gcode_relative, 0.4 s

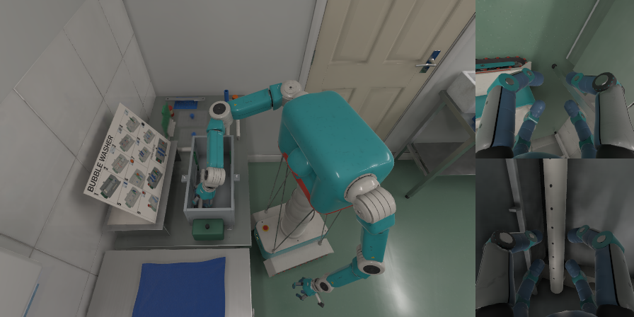R 539 -74 861, 36 -11 -92, -39 88 -26, 43, tips 0 -28 123, 29 0 123, 0 29 123, -28 0 123. L 176 371 413, 46 -15 -88, 57 80 16, 40, tips 0 27 123, 26 0 123, 0 -26 123, -26 0 123. Base. Camera 534 473 1883, -18 -56 -81, -95 32 -1

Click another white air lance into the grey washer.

T1 G91 G1 X-37.8 Y-1.8 Z77.5 A0.3 B1.4 C0.0 S40.2
T1 M100 (thumb) 0.0 0.5 -0.5
T1 M100 (index) 0.0 0.0 -0.2
T1 M100 (middle) 0.0 -0.6 0.0
T1 M100 (ring) -0.4 0.0 0.2
T2 G91 G1 X0.0 Y0.0 Z0.0 A0.0 B0.0 C0.0 S39.4
